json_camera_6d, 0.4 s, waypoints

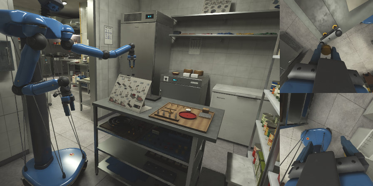R -510 136 1172, 10 96 26, 5 26 -97, 94. L -92 -309 1844, 0 96 28, -98 6 -17, 35. Base. Camera 1383, 5 -96 -26
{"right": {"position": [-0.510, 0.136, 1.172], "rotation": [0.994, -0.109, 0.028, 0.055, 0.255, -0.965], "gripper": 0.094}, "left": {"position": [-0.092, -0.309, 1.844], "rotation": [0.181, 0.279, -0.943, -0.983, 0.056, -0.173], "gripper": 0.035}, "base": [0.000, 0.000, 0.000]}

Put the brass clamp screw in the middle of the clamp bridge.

{"right": {"position": [-0.510, 0.136, 1.172], "rotation": [0.994, -0.109, 0.028, 0.055, 0.255, -0.965], "gripper": 0.094}, "left": {"position": [-0.097, -0.283, 1.841], "rotation": [0.159, 0.268, -0.950, -0.987, 0.012, -0.162], "gripper": 0.000}, "base": [0.000, 0.000, 0.000]}
